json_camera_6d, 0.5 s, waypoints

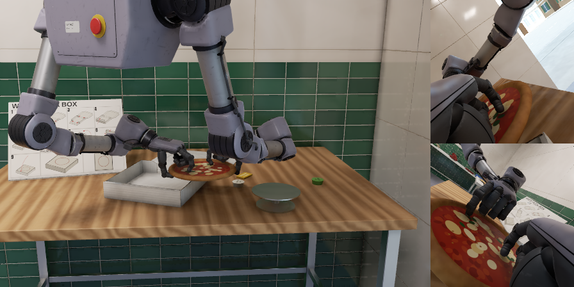R 16 82 1365, -41 86 31, -88 -46 10, 33, tips 15 13 111, 24 80 113, 5 44 74, -11 40 66, -27 38 59. L -104 95 1309, 39 91 13, -89 34 30, 33, tips 15 -14 111, 24 -80 112, 5 -43 74, -11 -40 66, -27 -38 59. Base. Camera 506, 0 -97 -24
{"right": {"position": [0.016, 0.082, 1.365], "rotation": [-0.230, 0.230, -0.946, -0.884, -0.456, 0.104], "gripper": 0.033, "thumb": [0.015, 0.013, 0.111], "index": [0.024, 0.080, 0.113], "middle": [0.005, 0.044, 0.074], "ring": [-0.011, 0.040, 0.066], "little": [-0.027, 0.038, 0.059]}, "left": {"position": [-0.104, 0.095, 1.309], "rotation": [-0.228, 0.238, -0.944, -0.891, 0.340, 0.301], "gripper": 0.033, "thumb": [0.015, -0.014, 0.111], "index": [0.024, -0.080, 0.112], "middle": [0.005, -0.043, 0.074], "ring": [-0.011, -0.040, 0.066], "little": [-0.027, -0.038, 0.059]}, "base": [0.000, 0.000, 0.000]}

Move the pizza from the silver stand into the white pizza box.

{"right": {"position": [0.016, 0.081, 1.366], "rotation": [-0.230, 0.230, -0.946, -0.884, -0.455, 0.104], "gripper": 0.033, "thumb": [0.015, 0.014, 0.111], "index": [0.024, 0.080, 0.113], "middle": [0.005, 0.044, 0.075], "ring": [-0.011, 0.040, 0.067], "little": [-0.027, 0.038, 0.059]}, "left": {"position": [-0.104, 0.095, 1.309], "rotation": [-0.228, 0.238, -0.944, -0.892, 0.338, 0.301], "gripper": 0.033, "thumb": [0.015, -0.014, 0.112], "index": [0.024, -0.080, 0.112], "middle": [0.005, -0.043, 0.075], "ring": [-0.011, -0.039, 0.066], "little": [-0.027, -0.038, 0.059]}, "base": [0.005, 0.015, 0.045]}
